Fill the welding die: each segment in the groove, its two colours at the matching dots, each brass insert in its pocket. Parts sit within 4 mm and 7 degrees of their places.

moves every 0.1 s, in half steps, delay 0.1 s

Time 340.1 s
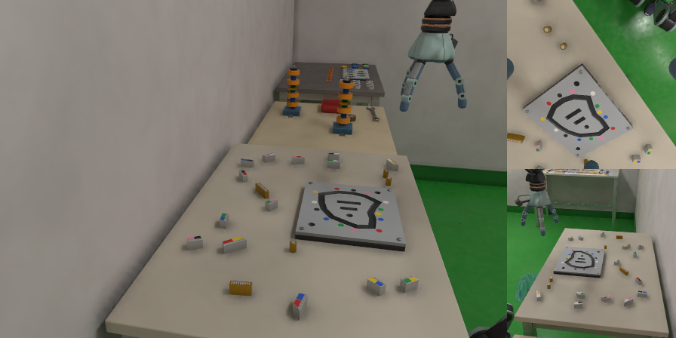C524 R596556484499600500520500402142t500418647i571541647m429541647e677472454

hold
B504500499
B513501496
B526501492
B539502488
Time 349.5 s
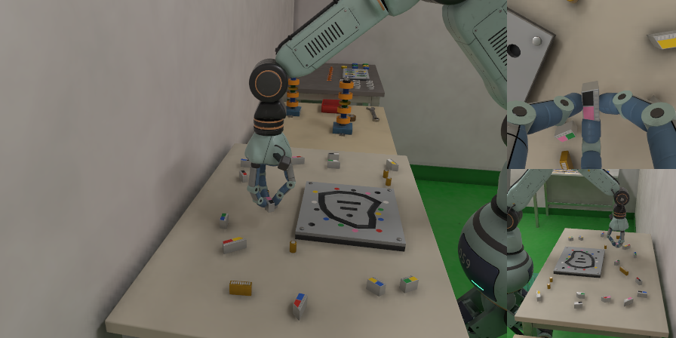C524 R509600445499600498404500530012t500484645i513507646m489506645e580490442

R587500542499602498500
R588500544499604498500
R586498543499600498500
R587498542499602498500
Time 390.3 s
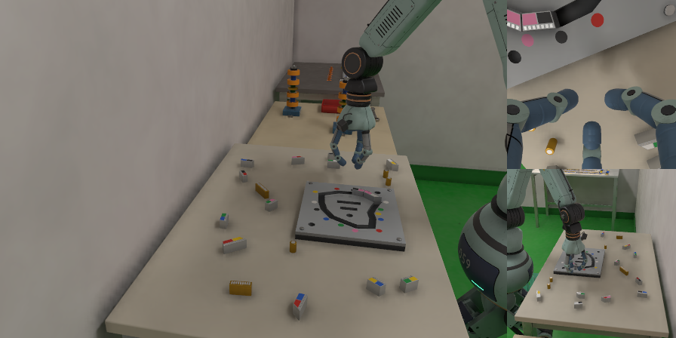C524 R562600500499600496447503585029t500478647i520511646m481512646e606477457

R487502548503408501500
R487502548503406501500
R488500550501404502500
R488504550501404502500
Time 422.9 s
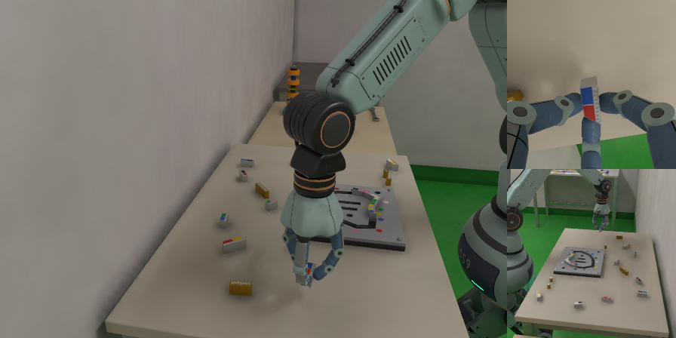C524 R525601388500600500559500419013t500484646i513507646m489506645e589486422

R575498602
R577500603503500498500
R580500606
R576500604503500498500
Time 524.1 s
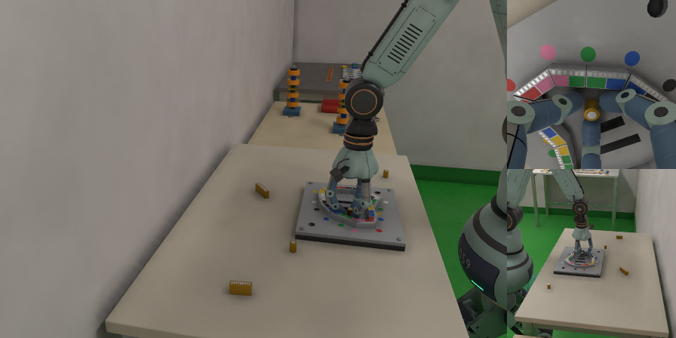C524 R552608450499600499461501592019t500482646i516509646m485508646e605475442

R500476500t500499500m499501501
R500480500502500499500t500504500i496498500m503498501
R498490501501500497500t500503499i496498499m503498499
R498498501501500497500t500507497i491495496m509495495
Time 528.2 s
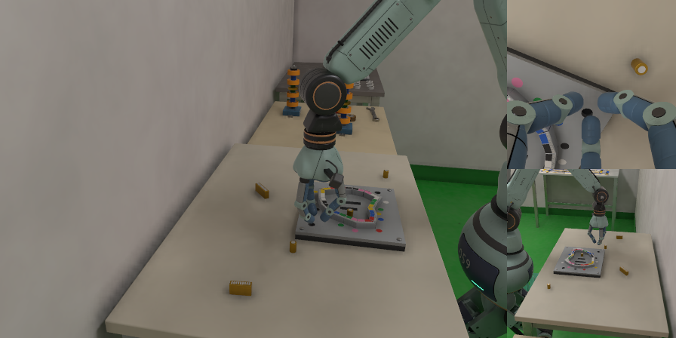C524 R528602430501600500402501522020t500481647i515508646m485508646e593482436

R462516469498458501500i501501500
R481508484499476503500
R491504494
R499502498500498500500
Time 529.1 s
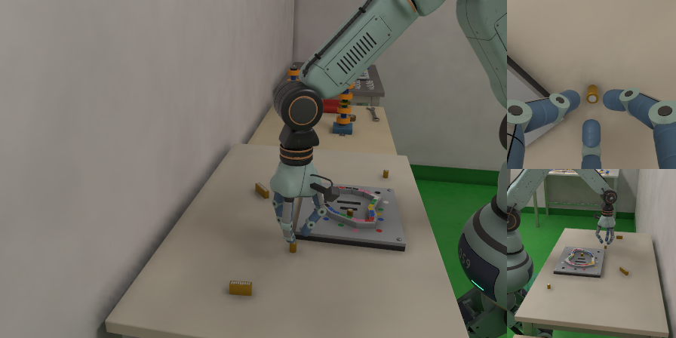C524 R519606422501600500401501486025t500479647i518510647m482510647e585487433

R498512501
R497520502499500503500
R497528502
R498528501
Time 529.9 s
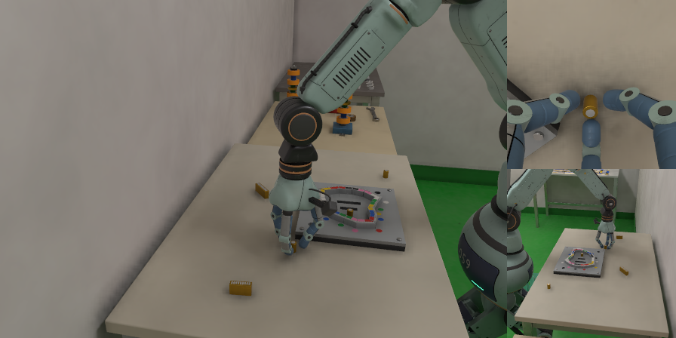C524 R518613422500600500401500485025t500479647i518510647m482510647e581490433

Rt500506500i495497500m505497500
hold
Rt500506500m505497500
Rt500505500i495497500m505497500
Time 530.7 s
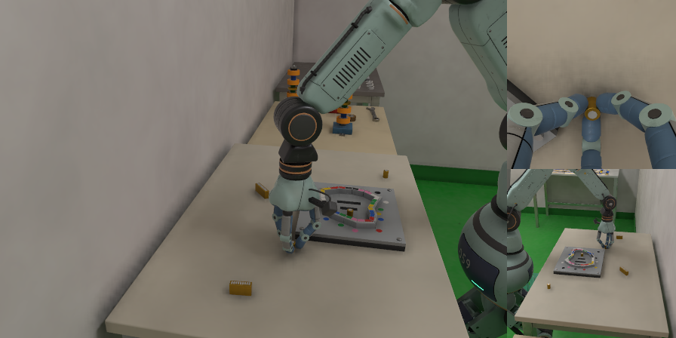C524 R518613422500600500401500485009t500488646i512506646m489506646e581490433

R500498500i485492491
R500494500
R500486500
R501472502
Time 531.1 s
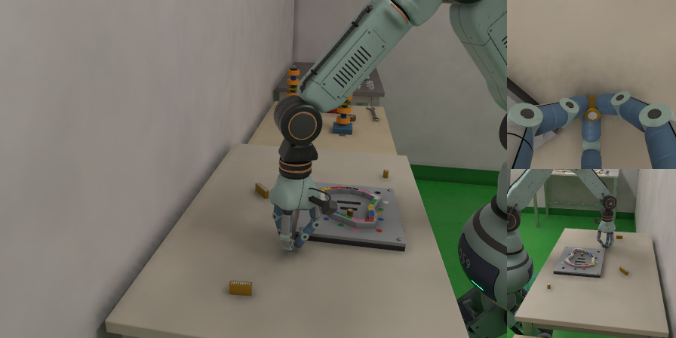C524 R518611422500600500401500485008t500489646i511506646m489506646e582490433

R507460507
R516454523500504500500
R528460541500510500500
R537476560500514500500
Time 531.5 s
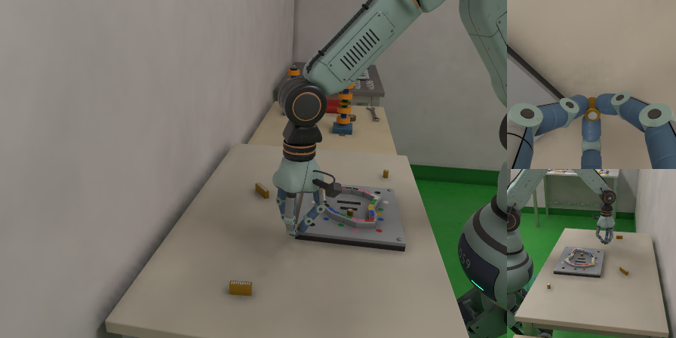C524 R520603425499600499401499488008t500489646i511506646m489506646e587486434

R544492567500516500500
R537504557500514500500
R528512541502510499500t500511494i485491490m515491491
R514512519502506499500
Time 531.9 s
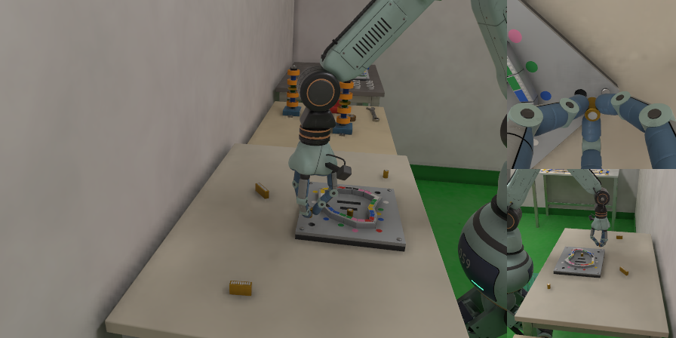C524 R529603439499600499400499499008t500489646i511506646m489506646e594481439

R504510507
hold
hold
hold
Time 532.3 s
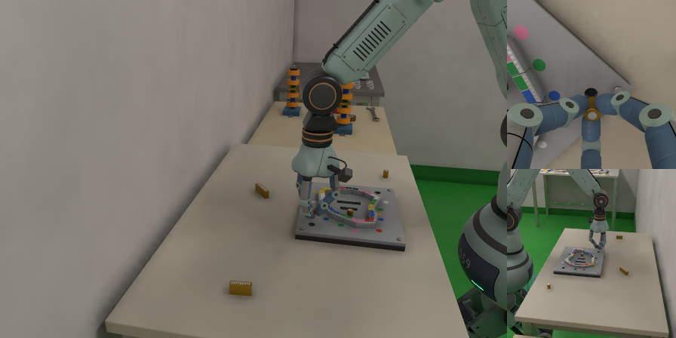C524 R530604440499600500400499500008t500489646i511506646m489506646e594481440

hold
R500502500499500498500
R500504500
R501508502499500498500
R500508500
R500508500
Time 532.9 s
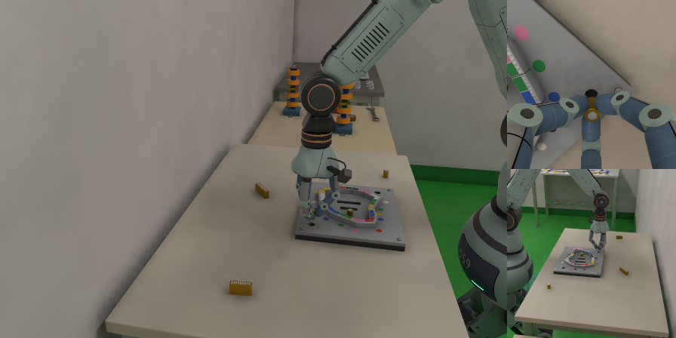C524 R530605440501600499400501500008t500489646i511506646m489506646e592482440

R500506500
R500506500
R500506500
R502508499
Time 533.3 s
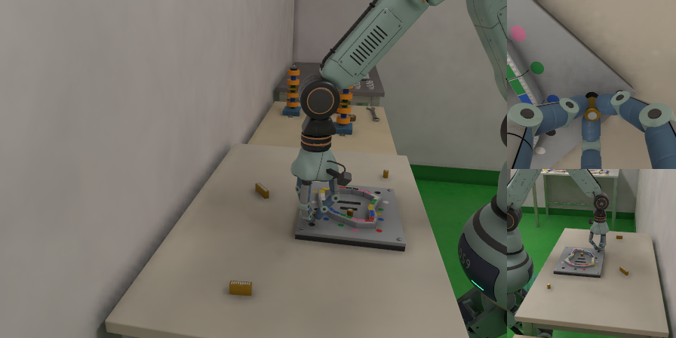C524 R530607440501600499400501500008t500489646i511506646m489506646e591482440

R502510499
R500510500
R500510500
R500510500
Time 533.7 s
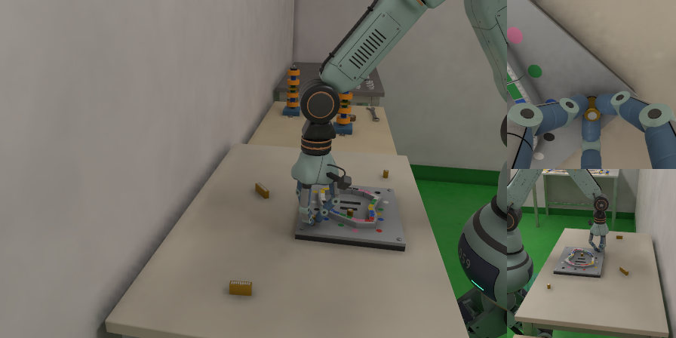C524 R530609440501600499400501500008t500489646i511506646m489506646e590483440

R500510500
R500512500t500512494i483491490m516492491
R500512500
R500512500
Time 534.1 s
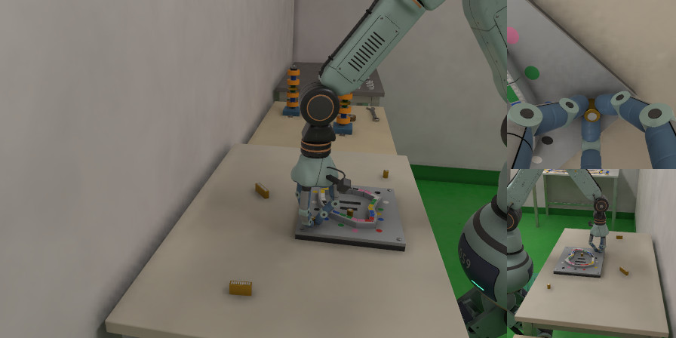C524 R530610440500600499400500500008t500489646i511506645m489506646e590483440

R500500500
hold
hold
hold
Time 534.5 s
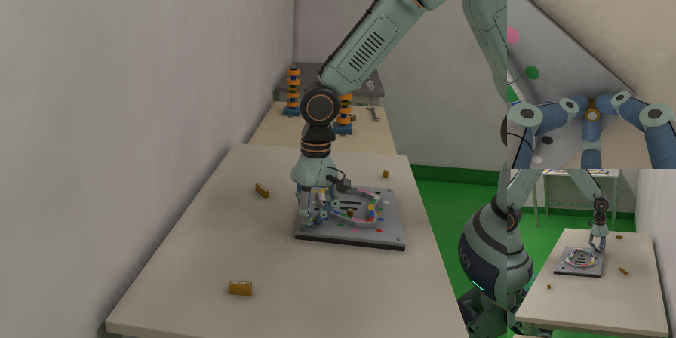C524 R530609440501600499400501500009t500488646i512506646m489506646e590483440

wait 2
Rt500509495i488493493m512494493
Rt500503499i496498499m503498499
Rt500499500i501501500m499501500
Rt500497500i503502500m497502500
Rt500494500i504503500m495503500
Rt500492500i506504500m494504500
Ri506504500m493504500
Rt500495501i506503501m494504501
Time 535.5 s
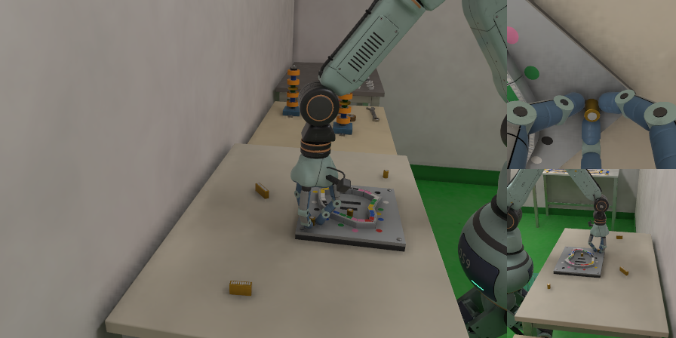C524 R530610440501600499400501500021t500481646i516509646m484509646e590484440

R500498500t500499501i503502501
R500488500i501500500
R500478500t500506497i493496497m507496497
R500476500t500511495i486492494m514492494
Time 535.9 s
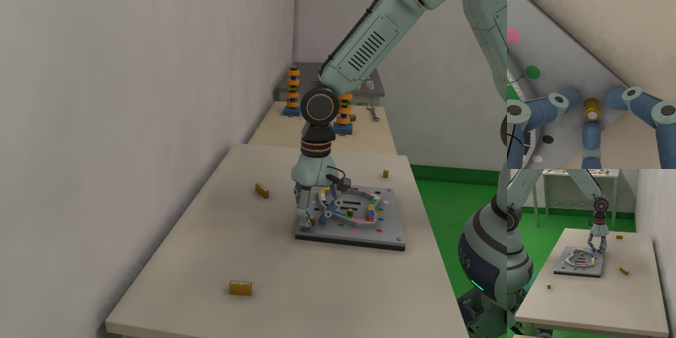C524 R530608440501600499400501500028t500479647i519511646m480512647e591482440

R500480500t500505500i497498501m503498501
R498490501t500500502i500500502m500500502
R498498501501500502500t500499503i502501503m498501503
Rt500499500i499500500m501499500
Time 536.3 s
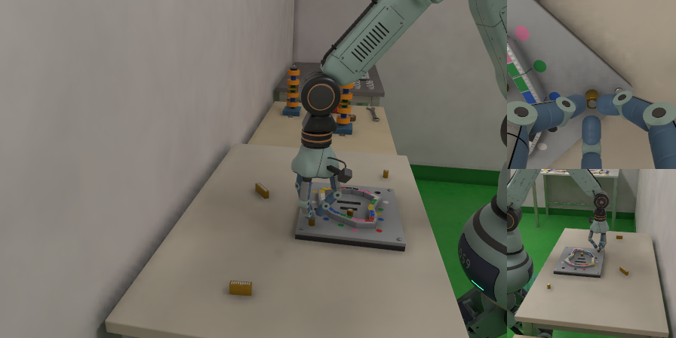C524 R530605440500600499400500500015t500485646i513508646m486508646e593481440

Rt500506497i492496496m508495496
Rt500503499i497498499m503498499
Rt500505498i495497497m505497497
Rt500501502i501500503m500500503
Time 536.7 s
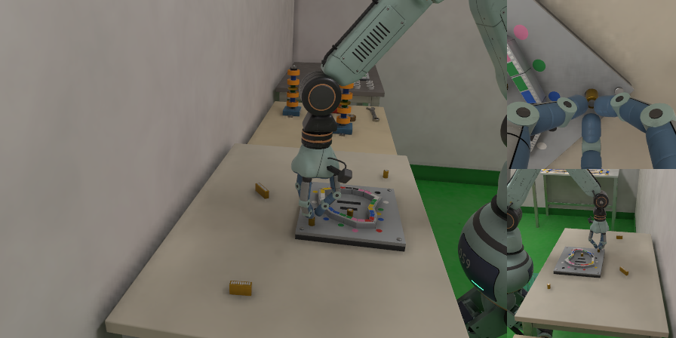C524 R530605440500600500400500500006t500489645i509505644m491505644e593481440

Rt500501502i500500503
Rt500501502m500500503
Rt500504501i497498501m503498501
Rt500505500i495497500m505497500
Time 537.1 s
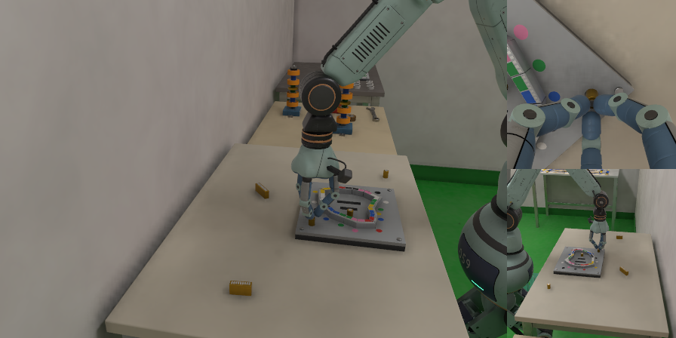C524 R530605440500600500400500500005t500490647i509506647m491505647e593481440

Rt500505500i495497500m505497500
Rt500505498i494496497m507496497
R498504501t500506497i493496496m507496496
R498508501t500506497
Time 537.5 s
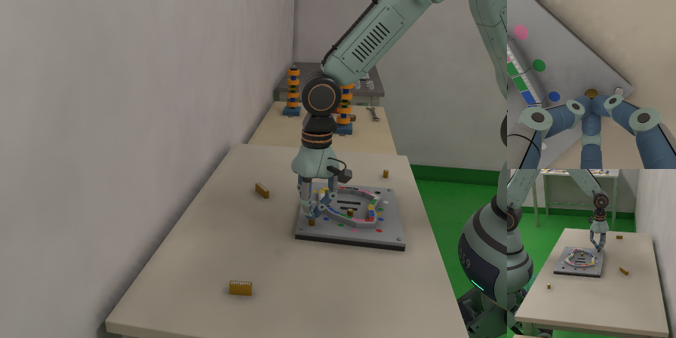C524 R530605440500600500400500500000t500493648i507504648m493504648e593481440

R500514500m507496496
R500520500
R501526502
R503530501t500510495i487493493m513493492
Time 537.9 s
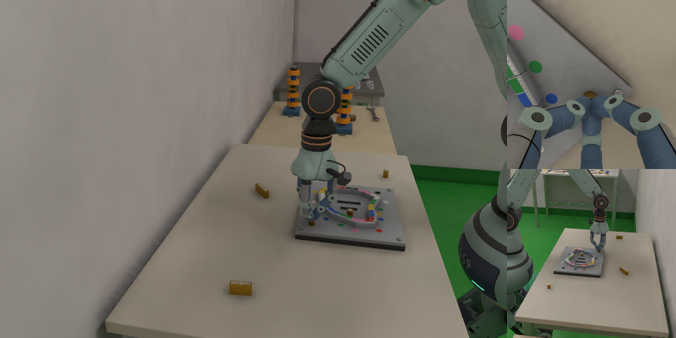C524 R529606440499600499400499500000t500493647i507503647m494503648e592482440

R503532501t500515492i482490489m519490488
R500534500m519489487
R499534498i483490489
hold
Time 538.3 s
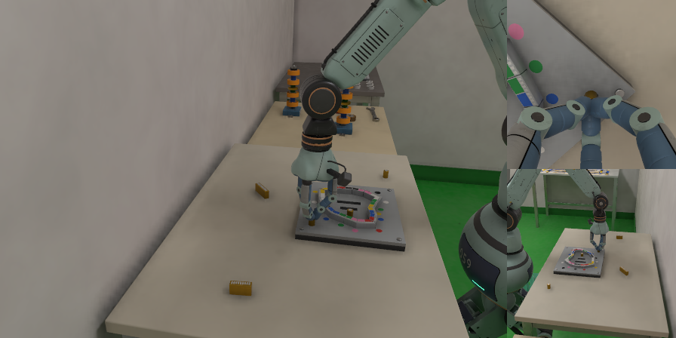C524 R529606440499600499400499500000t500493647i505503646m494503647e592482440

hold
R499512498
R499492498
R496488493500494500500
R491488485500488500500
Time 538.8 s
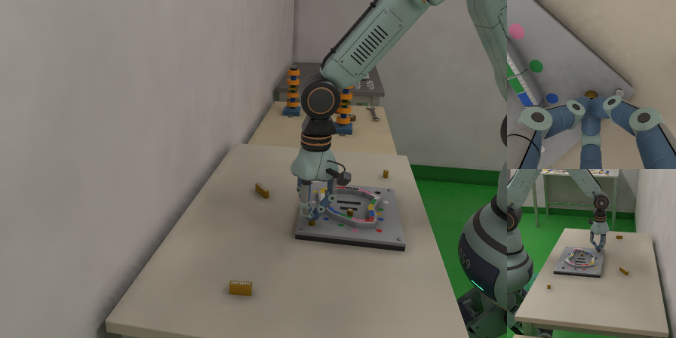C524 R529605440500600500400500499000t500494647i505503646m494503647e592482440

R473488465500470500500
R453486440500448500500i483490489m518490488
R432486413499424498500t500507495i491494493m511494492
R419488392499408498500t500492498i505503498m496503497
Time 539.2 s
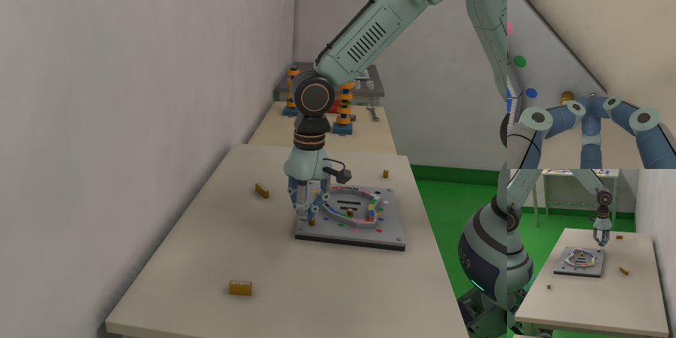C524 R522602430500600500405500470000t500494647i505503646m494503647e587485435

R410496381498400501500t500483499i515509500m486508499
R409506380498398501500t500483500i516509501m485509500
R415514385497402499500
R427520401497416499500
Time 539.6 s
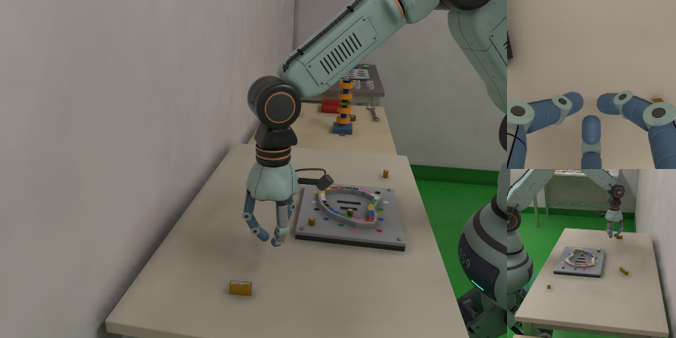C524 R503602404501600500450501413026t500477646i518510646m482510646e574499424

R446520428498438501500
R464516454499460503500
R482508478499480503500
R494502494498494501500
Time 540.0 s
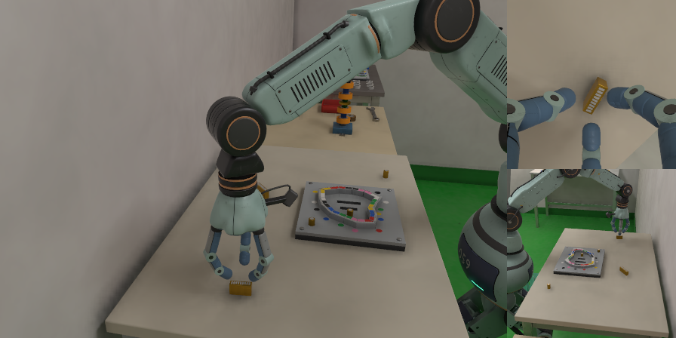C524 R493606390501600501490501401034t500475646i522512647m478512646e567509418

hold
R500500500498500501500
hold
hold
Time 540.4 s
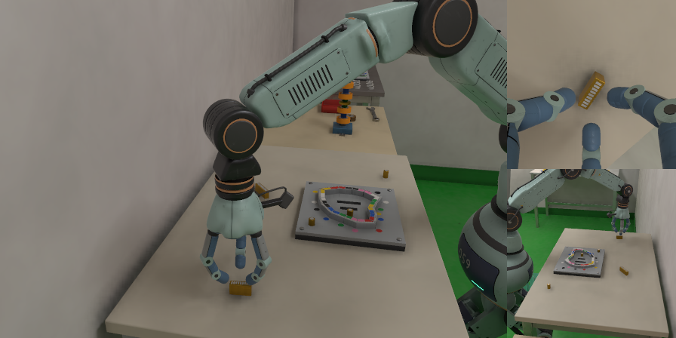C524 R493606390501600500491500400034t500475646i522512647m478512646e568508418

R502508499
R502516496
R502524496501500502500
R502528496
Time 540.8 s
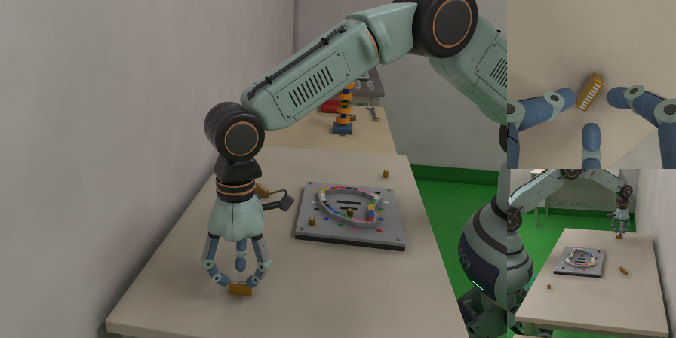C524 R493608389501600500491500400034t500475646i522512647m478512646e567509417

R502524499
R500518500t500505500i495497500m505497500
R500510500t500503500i498499500m501499500
Rt500505498i492496497m507496497
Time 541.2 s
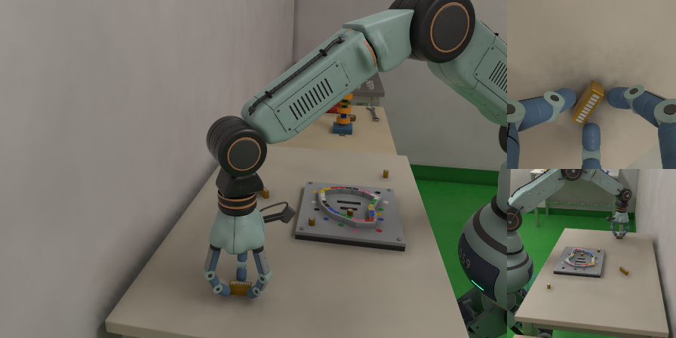C524 R493613389500600500491500400030t500477646i520511647m480511646e566511417

Rt500504500i495498500m504498500
hold
Ri498499501
Rt500504501i497498501m503498501
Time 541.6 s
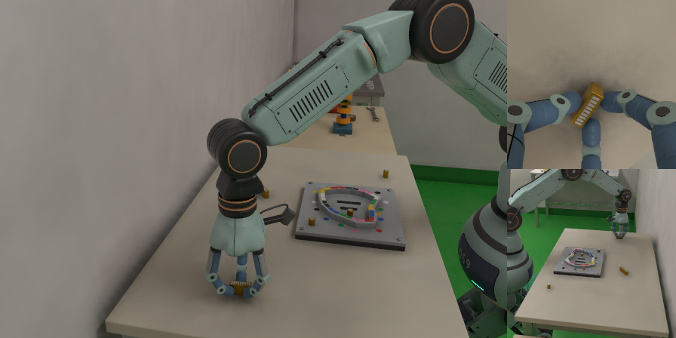C524 R493613389500600500491500400020t500481646i515509646m484509646e566511417

Rt500503500i499499500m502499500
Rt500505497i493496496m507496496
Rt500509494i487492491m513492492
Rt500513493i484490489m515490490
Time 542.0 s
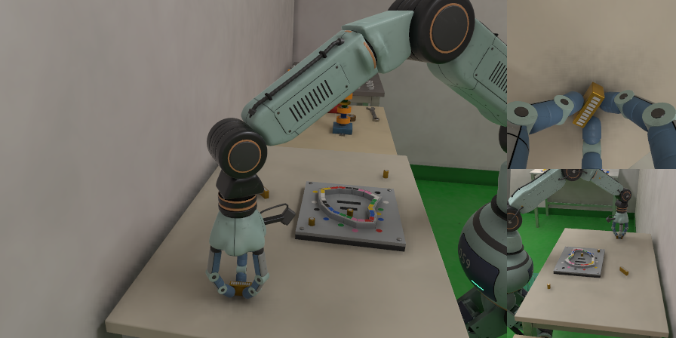C524 R493613389500600500491500400014t500483646i512508646m488508645e566511417

R500494500i487491492
R500486500t500513494i492492495m508492495
R500472500
R503460505i494491495
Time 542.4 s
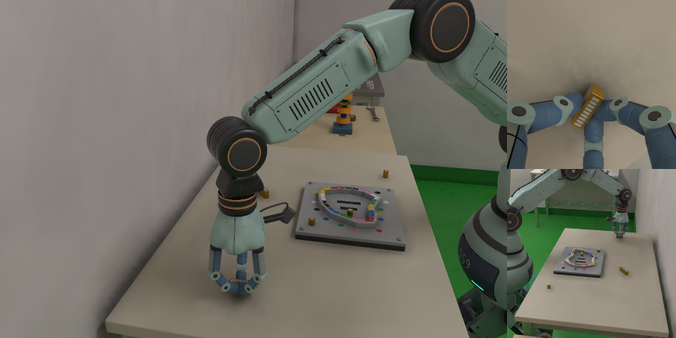C524 R493612389500600500491500400007t500484646i506507643m493507643e567510417

R515454517500502500500
R530456533
R551468556502502499500
R569480577502504499500
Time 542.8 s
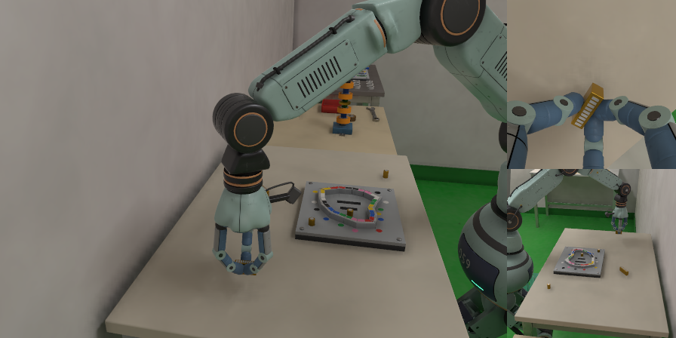C524 R496603393500600500490500400007t500484646i506507643m493507643e571503420

R581490589502504499500t500514493i494491495m507491494
R584496594503504498500
R588500596504504500500
R587500595504504500500
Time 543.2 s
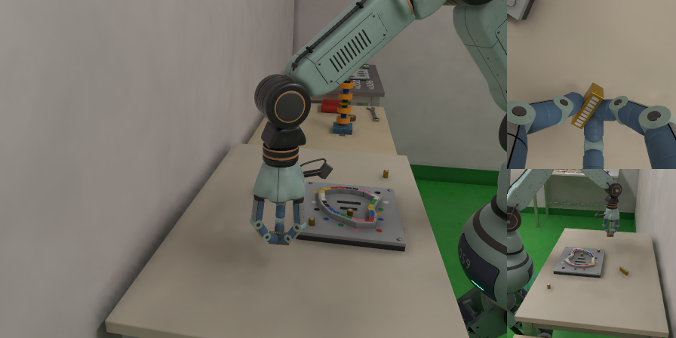C524 R513600411500600501487501401007t500484646i506506643m493506643e583489429

R588500596503504498500
R585500596503504498500i495490495m506490494
R584500594503504498500
R584502594503504498500
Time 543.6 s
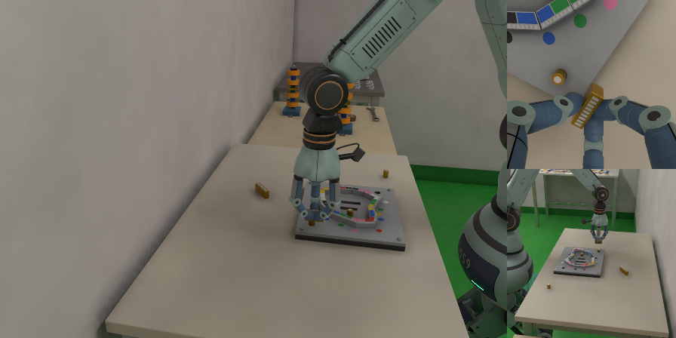C524 R533600435500600503484503401007t500483646i506506643m493506643e600478438

R580504587503504498500
R573508580503504498500
R550510558
R530510538502502499500
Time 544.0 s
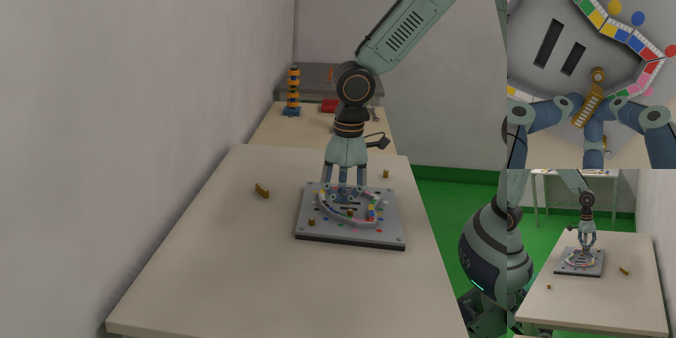C524 R550602453500600505481505402007t500483646i506506643m493506643e608474442

R513508518i496489495m505490495
R504506507
R501504502t500513494i491492494m509493494
hold
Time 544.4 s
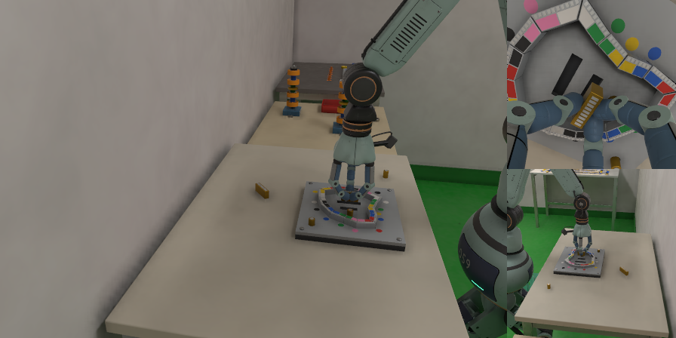C524 R553603456501600505481505402007t500483646i506506643m493506643e608474442

hold
hold
hold
R499502498501500497500
R499506498
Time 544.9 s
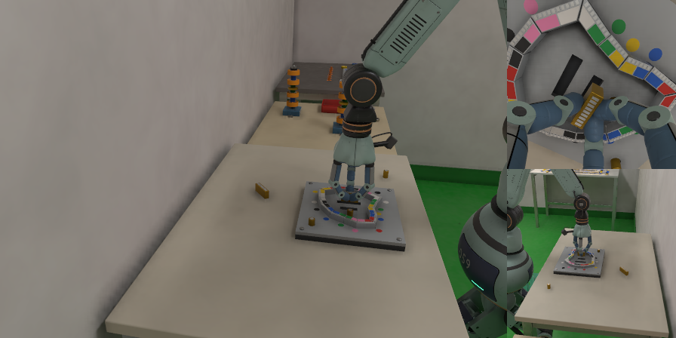C524 R553604456502600506481506402007t500484646i506507643m493507643e607474442

R499510498501502497500
R500510500
R500508500
R500508500
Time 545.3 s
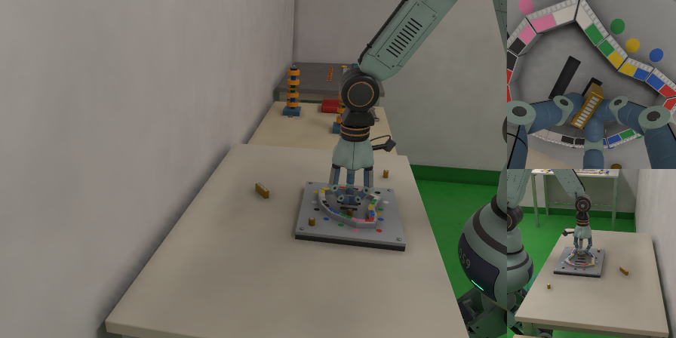C524 R552606456503600506480506402007t500484646i506507643m493507643e605475443

R500508500
R500508500
R500508500
R500510500
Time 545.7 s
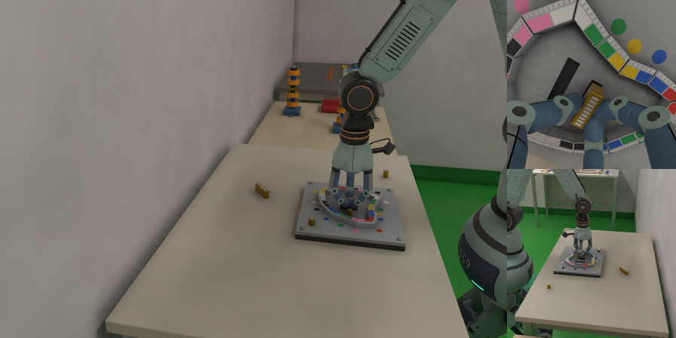C524 R553607456503600506480506402007t500484646i506507643m493507643e604476443

R500510500
R500508500
R500508500
R500510500
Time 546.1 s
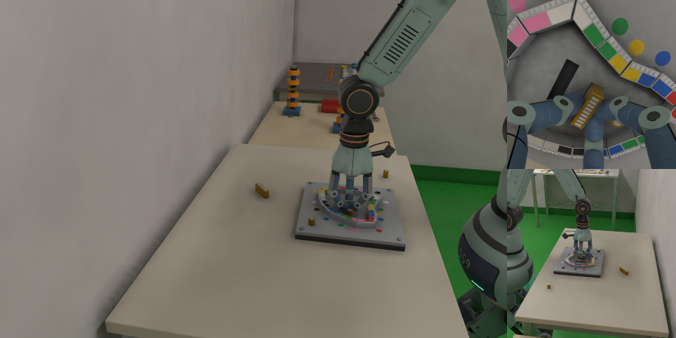C524 R552609456503600506480506402007t500484646i506506643m493507643e602477443

R500512500
R500512500
hold
hold
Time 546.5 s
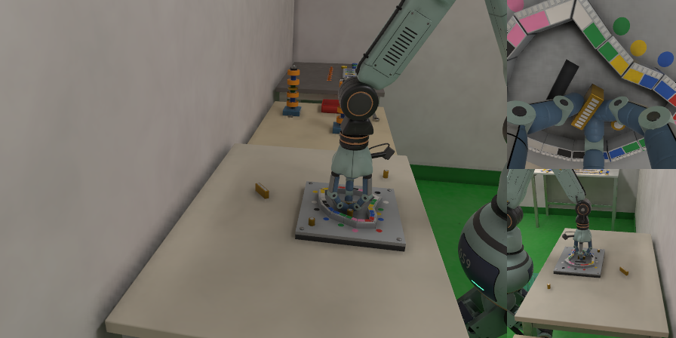C524 R552610456503600506480506402007t500484646i505507643m494507643e601477443

R500500500
hold
hold
hold
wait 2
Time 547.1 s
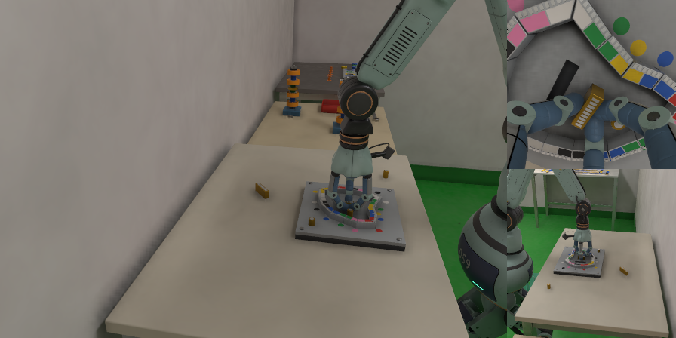C524 R552610456503600506480506402008t500483646i506507643m493507643e602477443

R502502499t500506497i496496497m504496497
Rt500499500i499500500m501500500
Rt500498500i502501500m498501500
Rt500496500i504502500m497502500
Rt500494500i508504501m493503501
Rt500493500i511504502m490503502
Rt500493501i510503503m491503503
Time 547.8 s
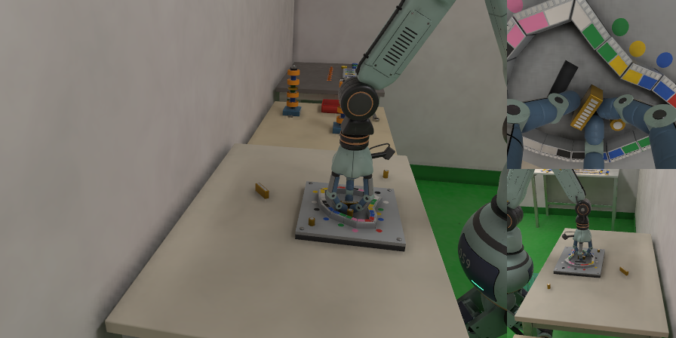C524 R553610456503600506480506402018t500478646i511510644m489509644e602477443

Rt500496501i508501503m491503503
R500494500t500501501i507501503m491503503
R499482498t500503500i507501502m491503503
R500476500500512500500i503501501m495502502
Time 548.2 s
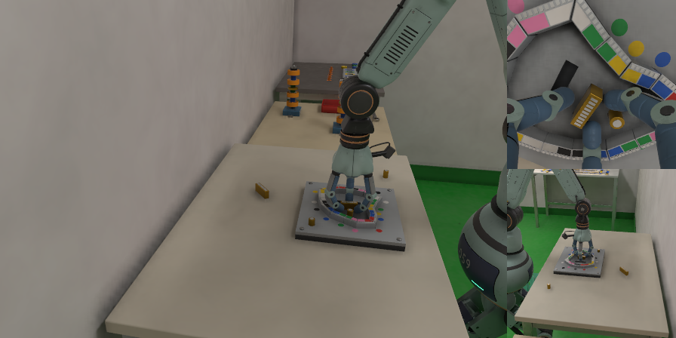C524 R553609456503600506480506402032t500474647i520511647m480512646e602477443

R504474502497534502500i500501500m501500500
R503482505493554504500t500510500i494498499m510494499
R504494507494570506500m511494499
R504500507496562505500t500505500i495497500m505497500
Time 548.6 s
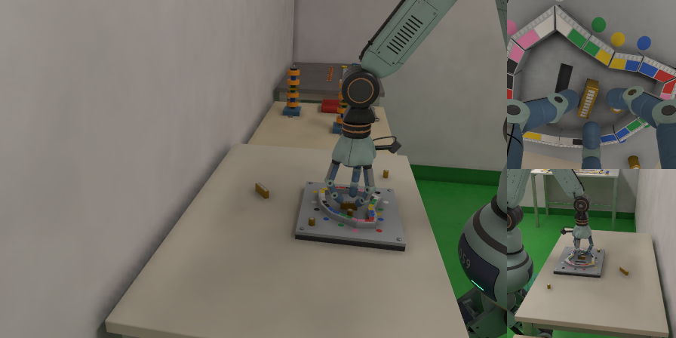C524 R553604457502600502452502412025t500481647i519511647m482510647e607475443

R502500503497532502500t500505500i496497500m505497500
Rt500505500i496497500m505497500
Ri496497500
Rt500505500i496498500m505497500
